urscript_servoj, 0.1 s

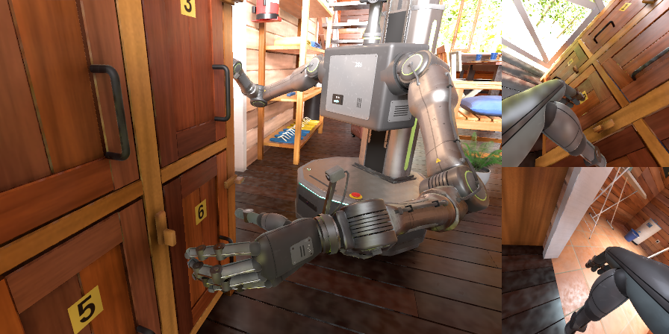R joints 24 64 123 58 -93 36, 567 -451 511, 0 0 -100, 100 0 0, 114, tips 18 -13 147, 25 124 148, 5 125 149, -15 125 145, -33 123 122. L joints 27 44 68 93 -31 37, 821 506 461, 58 -80 -16, -80 -60 9, 114, tips 18 12 147, 25 -124 148, 5 -124 149, -15 -125 145, -33 -123 122. Torso joints 193. Camera 939 916 737, -37 -87 -34, -92 39 0
servoj([0.4155, 1.1084, 2.1521, 1.0052, -1.6298, 0.6218]) # right
rq_move(0) # right
set_thumb([0.018, -0.013, 0.147]) # right
set_index([0.025, 0.124, 0.148]) # right
set_middle([0.005, 0.125, 0.149]) # right
set_ring([-0.015, 0.125, 0.145]) # right
set_little([-0.033, 0.123, 0.122]) # right
servoj([0.4670, 0.7759, 1.1826, 1.6267, -0.5368, 0.6390]) # left
rq_move(0) # left
set_thumb([0.018, 0.012, 0.147]) # left
set_index([0.025, -0.124, 0.148]) # left
set_middle([0.005, -0.124, 0.149]) # left
set_ring([-0.015, -0.125, 0.145]) # left
set_little([-0.033, -0.123, 0.122]) # left
set_torso([0.193])

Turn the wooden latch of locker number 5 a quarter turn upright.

servoj([0.4165, 1.1072, 2.1513, 1.0047, -1.6313, 0.6209]) # right
servoj([0.4557, 0.7894, 1.1832, 1.6588, -0.5383, 0.6191]) # left
set_thumb([0.018, 0.013, 0.147]) # left
